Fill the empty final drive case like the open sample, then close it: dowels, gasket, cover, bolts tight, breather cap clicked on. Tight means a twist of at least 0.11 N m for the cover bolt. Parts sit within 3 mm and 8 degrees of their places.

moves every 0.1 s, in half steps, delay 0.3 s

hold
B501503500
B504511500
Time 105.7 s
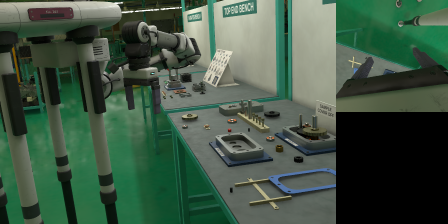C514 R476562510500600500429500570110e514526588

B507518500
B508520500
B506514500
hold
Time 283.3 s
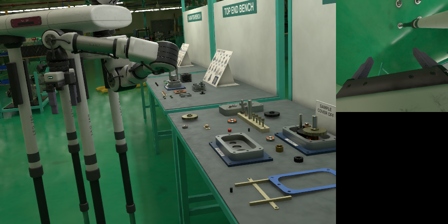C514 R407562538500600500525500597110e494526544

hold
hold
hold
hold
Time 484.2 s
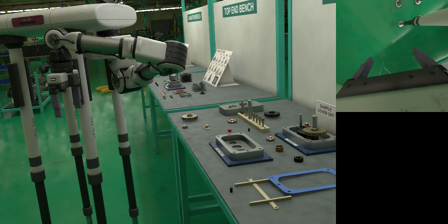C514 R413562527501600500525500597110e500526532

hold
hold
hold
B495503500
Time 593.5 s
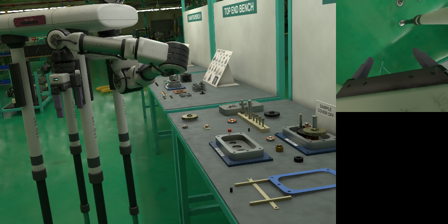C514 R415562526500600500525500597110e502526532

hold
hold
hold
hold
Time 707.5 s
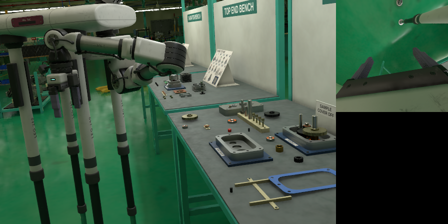C514 R413562526500600500525500597110e499526533

hold
hold
hold
hold
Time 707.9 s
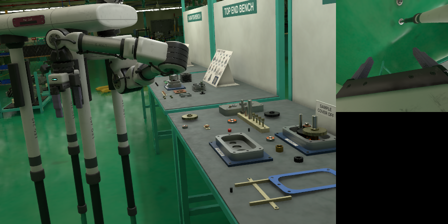C514 R414562526500600500525500597110e501526531

hold
hold
B495502500
B485505500
B477508500
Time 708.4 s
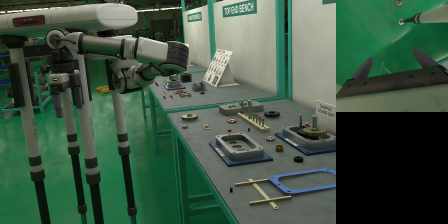C514 R414562526500600500525500597110e501526531

B480507500
B490504500
hold
hold
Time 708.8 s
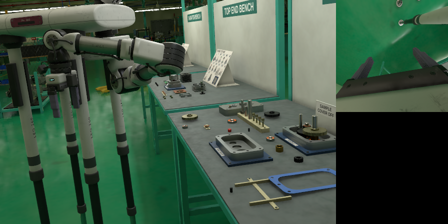C514 R408562530500600500525500597110e495526536

hold
hold
hold
hold
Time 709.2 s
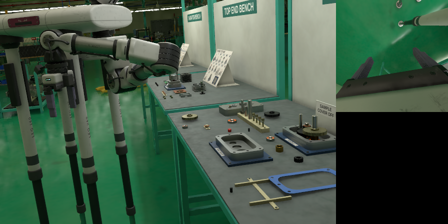C514 R407562531500600500525500597110e494526536

B505498500
B516495500
B525493500
B523494500
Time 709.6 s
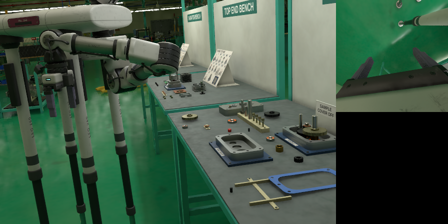C514 R407562531500600500525500597110e494526536

hold
hold
hold
hold
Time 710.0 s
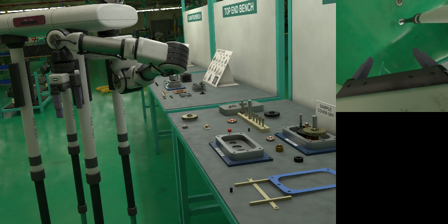C514 R415562526500600500525500597110e502526532

hold
hold
hold
hold
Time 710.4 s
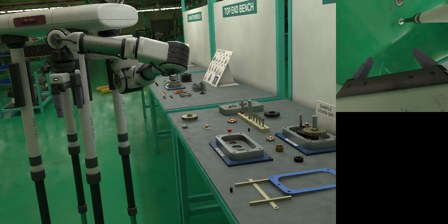C514 R415562526500600500525500597110e502526532

hold
B496502500
B486505500
B478508500
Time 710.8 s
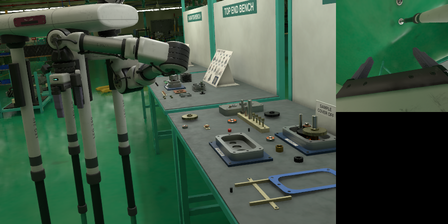C514 R415562526500600500525500597110e502526532

B479508500
B489504500
hold
hold
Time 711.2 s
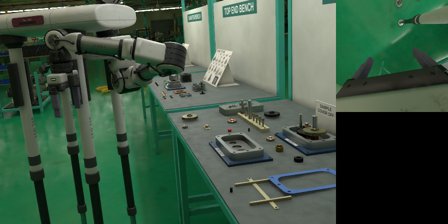C514 R410562529500600500525500597110e498526535

hold
hold
hold
hold
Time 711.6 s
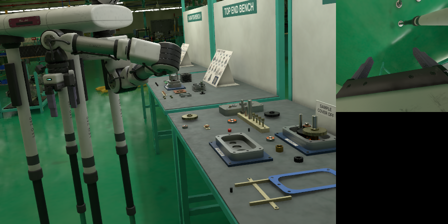C514 R408562531500600500525500597110e495526536

B501499500
B509497500
B518493500
B522491500
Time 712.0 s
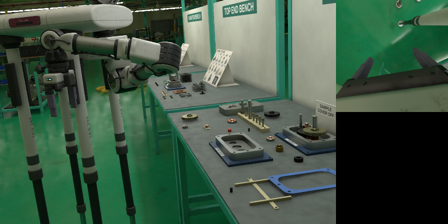C514 R408562531500600500525500597110e495526536

B516493500
hold
hold
hold
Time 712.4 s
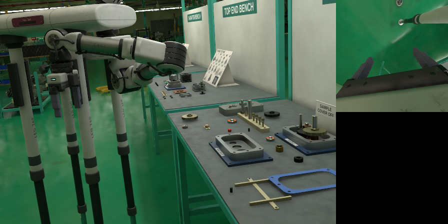C514 R414562527500600500525500597110e500526532

hold
hold
hold
hold
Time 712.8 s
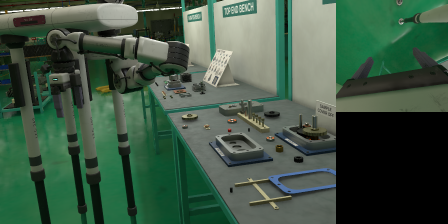C514 R414562526500600500525500597110e502526531

B496502500
B487507500
B478512500
B479512500
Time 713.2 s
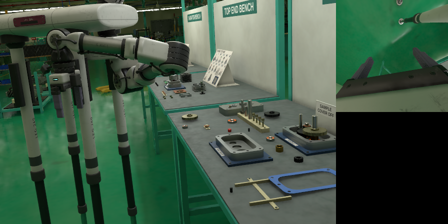C514 R414562526500600500525500597110e502526531

B489506500
hold
hold
hold
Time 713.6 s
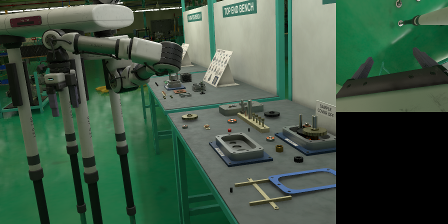C514 R408562532501600500525500597110e496526537

hold
hold
hold
B503498500
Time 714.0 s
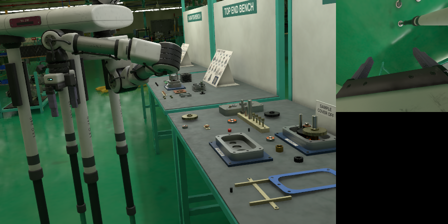C514 R408562532500600500525500597110e495526537

B512494500
B519490500
B519490500
hold
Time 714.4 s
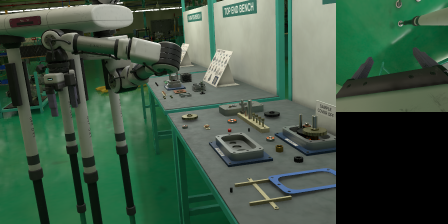C514 R408562532500600500525500597110e496526537

hold
hold
hold
hold
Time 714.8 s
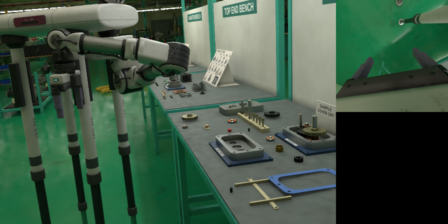C514 R414562526500600500525500597110e501526532

hold
hold
hold
hold
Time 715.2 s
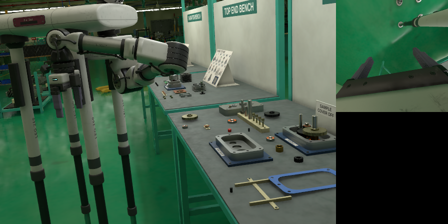C514 R414562527500600500525500597110e501526532

B504498500
B514493500
B522489500
B521489500
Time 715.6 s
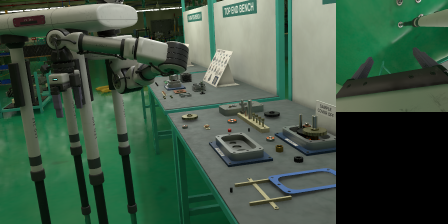C514 R414562527500600500525500597110e501526532

B512494500
hold
hold
hold
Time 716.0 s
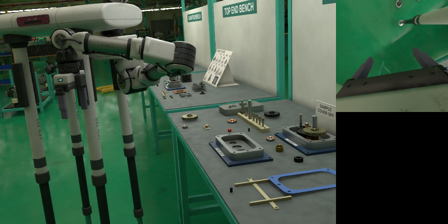C514 R421562520500600500525500597110e508526526

hold
hold
hold
B496502500
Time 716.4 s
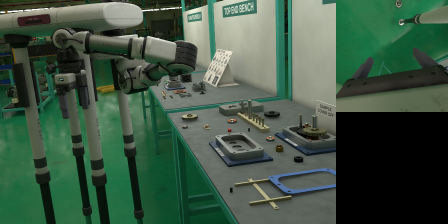C514 R420562521500600500525500597110e508526526

B487505500
B479509500
B478509500
B487506500
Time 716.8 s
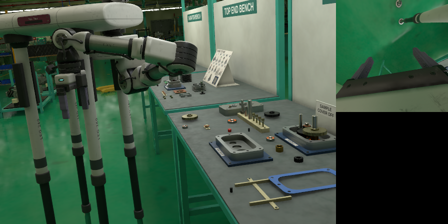C514 R420562521500600500525500597110e507526527

hold
hold
hold
hold
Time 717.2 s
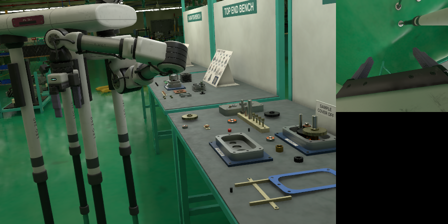C514 R413562527501600500525500597110e500526532

hold
hold
hold
B507497500
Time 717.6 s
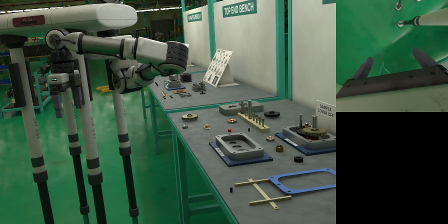C514 R413562526500600500525500597110e501526532

B518494500
B525491500
B521492500
B510496500
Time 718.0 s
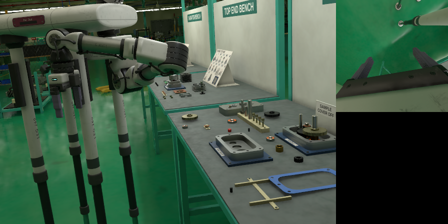C514 R415562525501600500525500597110e504526530

hold
hold
hold
hold
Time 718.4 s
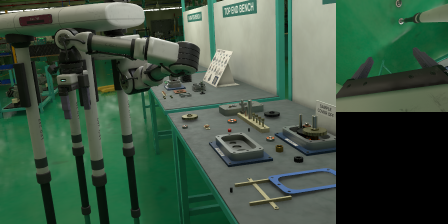C514 R422562520500600500525500597110e509526526

hold
hold
hold
hold
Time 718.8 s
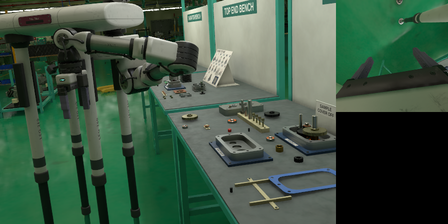C514 R421562521500600500525500597110e508526526

B495502500
B484506500
B476510500
B478509500
hold
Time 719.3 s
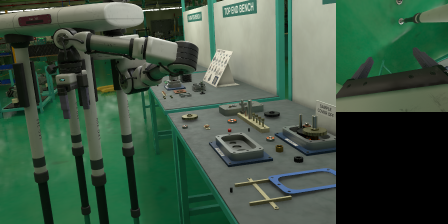C514 R420562522500600500525500597110e506526528

hold
hold
hold
hold
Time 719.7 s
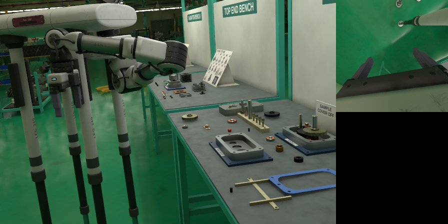C514 R413562527501600500525500597110e501526532

hold
hold
hold
hold
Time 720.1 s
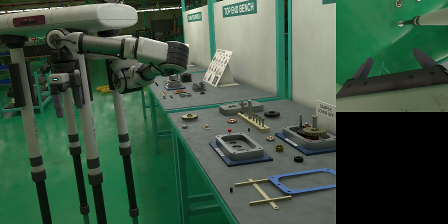C514 R414562526500600500525500597110e501526532

B496502500
B487506500
B480509500
B481508500
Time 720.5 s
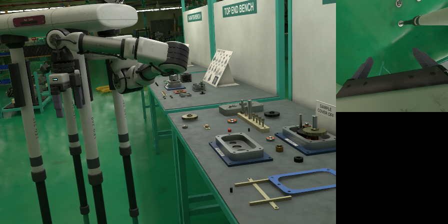C514 R414562526500600500525500597110e501526532

hold
hold
hold
hold
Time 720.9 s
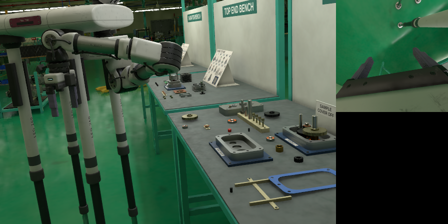C514 R407562532501600500525500597110e495526537

hold
hold
hold
hold
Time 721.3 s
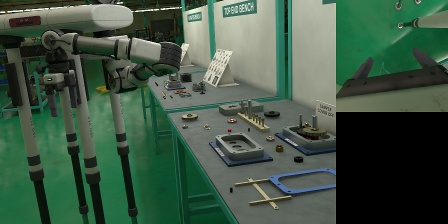C514 R408562531500600500525500597110e495526536

hold
B505498500
B514493500
B520490500
B517491500
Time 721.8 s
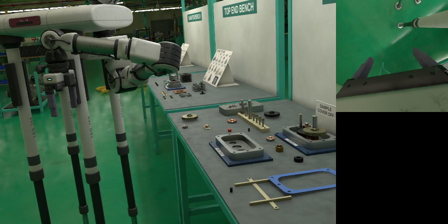C514 R408562531500600500525500597110e495526536

hold
hold
hold
hold
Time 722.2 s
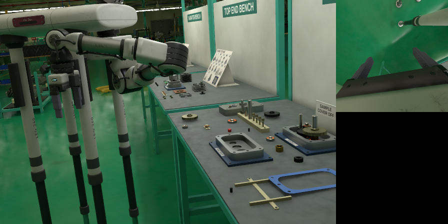C514 R415562525500600500525500597110e501526531

hold
hold
hold
B498501500
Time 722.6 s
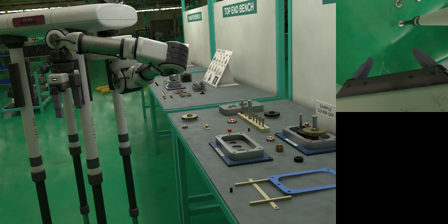C514 R414562526500600500525500597110e501526531

B491506500
B483511500
B482512500
B489508500
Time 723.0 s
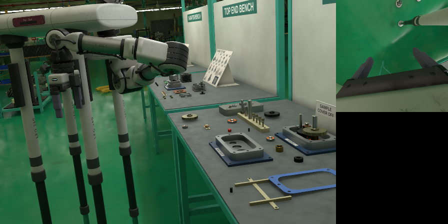C514 R414562526500600500525500597110e501526532

hold
hold
hold
hold
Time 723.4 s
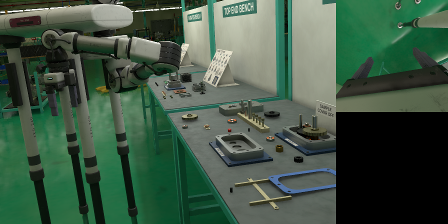C514 R408562532501600500525500597110e496526537

hold
hold
hold
hold
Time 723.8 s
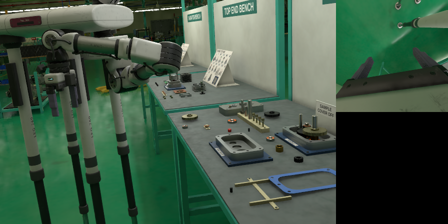C514 R409562532500600500525500597110e496526537

B503500500
B514499500
B525497500
B529497500
B520498500
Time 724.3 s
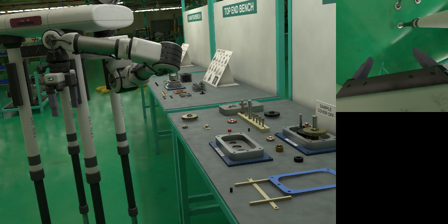C514 R409562532500600500525500597110e496526537

hold
hold
hold
hold
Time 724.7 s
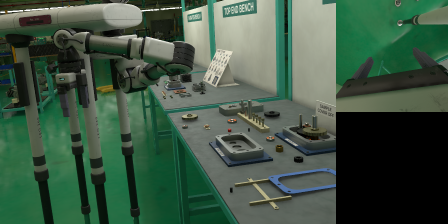C514 R420562528500600500525500597110e506526533

hold
hold
hold
hold
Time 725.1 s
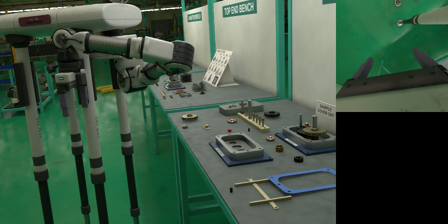C514 R419562528500600500525500597110e506526534

hold
B503494500
B506486500
B509481500
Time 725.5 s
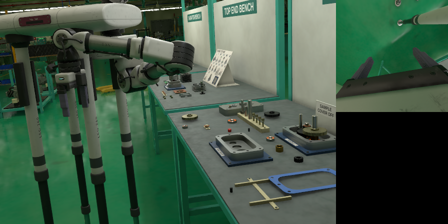C514 R418562528500600500525500597110e506526534

B508482500
hold
hold
hold
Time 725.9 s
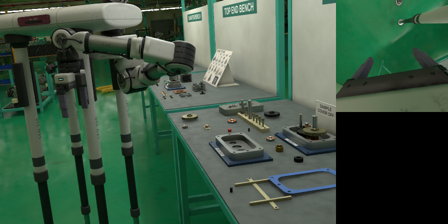C514 R420562521500600500525500597110e507526526

hold
hold
hold
hold
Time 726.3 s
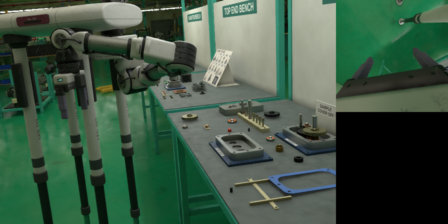C514 R420562521500600500525500597110e507526526

hold
hold
B497502500
B490508500
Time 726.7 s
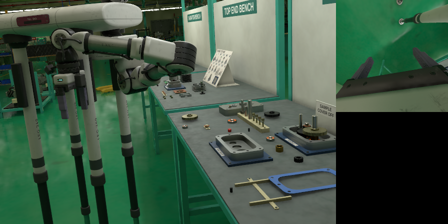C514 R420562520500600500525500597110e507526526

B482513500
B481514500
B489508500
hold
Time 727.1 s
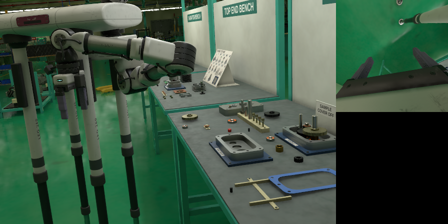C514 R419562522500600500525500597110e506526528

hold
hold
hold
hold
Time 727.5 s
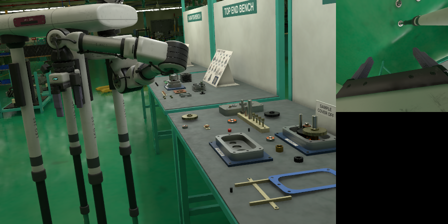C514 R414562527500600500525500597110e502526532

hold
hold
hold
B497501500
